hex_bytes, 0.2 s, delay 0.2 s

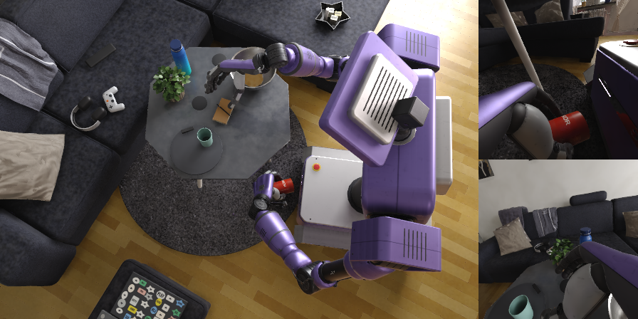R -172 1595 841, -44 72 -54, -78 0 63, 105, tips 26 16 218, 37 147 219, 7 147 219, -21 148 213, -48 152 191. L 129 2191 551, 48 87 10, 21 0 -98, 73, tips 27 -31 218, 37 -129 219, 7 -131 219, -22 -128 213, -49 -128 191. Camera 2266, -5 95 31, 100 5 0

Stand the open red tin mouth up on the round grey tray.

8007FF8008008008005FB8008008008008008008008008008008008008008008006578A66BE857818782A7A800800800800800800800800800800800800800800800
